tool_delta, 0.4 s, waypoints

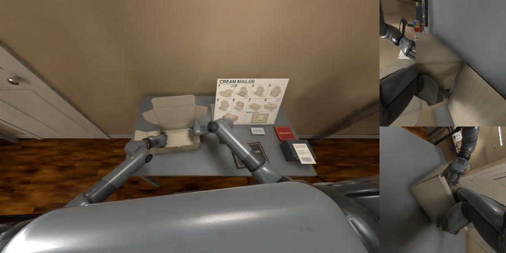R 44 706 399, -15 88 44, -98 -9 -16, 20, tips 17 34 122, 26 72 125, 6 69 124, -14 66 121. L -180 721 368, -10 69 72, -99 -3 -11, 0, tips 17 -37 123, 24 -51 125, 6 -50 124, -13 -48 120. Base. Head -6 58. Camera 1524, 0 85 53, 100 0 0

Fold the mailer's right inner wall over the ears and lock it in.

R499497506510484499480t502514495i499484496m500493498r500499500 L506502504501498500501t504473488i499516492m500504498r500505497 B500500500 E502500
